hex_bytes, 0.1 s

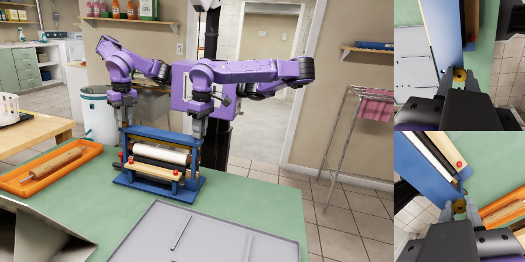R -251 347 834, 0 100 0, -74 0 -67, 28. L 30 348 776, 0 100 0, 56 0 83, 27. Base. Camera 586, 2 40 92, 100 -6 0

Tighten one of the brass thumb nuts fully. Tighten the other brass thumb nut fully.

7FF80080080080EA98CC58008008007FC80AA8FCC3800800800
